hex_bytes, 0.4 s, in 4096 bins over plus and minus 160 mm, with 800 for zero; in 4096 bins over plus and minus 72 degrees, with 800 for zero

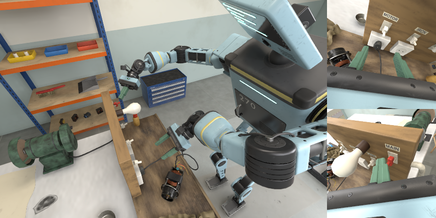R -244 512 693, -40 43 -81, -90 -1 44, 0. L -27 588 404, -79 55 -26, -41 -16 90, 60. Camera 780, -2 66 75, 100 3 0

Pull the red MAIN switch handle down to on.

7F781C83E7EC83980BFFF7FD7FA80380080080074F
